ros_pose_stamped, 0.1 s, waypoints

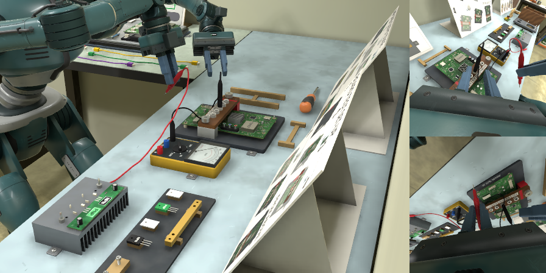R 365 161 935, 35 -4 -94, 10 99 -1, 11. L 425 273 937, 60 -63 -50, -72 -69 0, 28. Base. Camera 1192 -788 1413, -54 71 -46, 80 61 0
right_pose: {position: {x: 0.3652, y: 0.1609, z: 0.9350}, orientation: {x: 0.049, y: 0.983, z: -0.012, w: 0.178}}
right_gripper: {position: 0.0110}
left_pose: {position: {x: 0.4248, y: 0.2731, z: 0.9367}, orientation: {x: 0.796, y: -0.339, z: 0.460, w: 0.198}}
left_gripper: {position: 0.0280}
base: {forward: 0.0000, left: 0.0000, turn_left: 0.000}

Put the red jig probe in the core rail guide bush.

right_pose: {position: {x: 0.4438, y: 0.1765, z: 0.9408}, orientation: {x: -0.071, y: 0.912, z: 0.033, w: 0.402}}
right_gripper: {position: 0.0000}
left_pose: {position: {x: 0.4252, y: 0.2728, z: 0.9368}, orientation: {x: 0.796, y: -0.339, z: 0.460, w: 0.198}}
base: {forward: -0.0002, left: -0.0003, turn_left: 0.000}
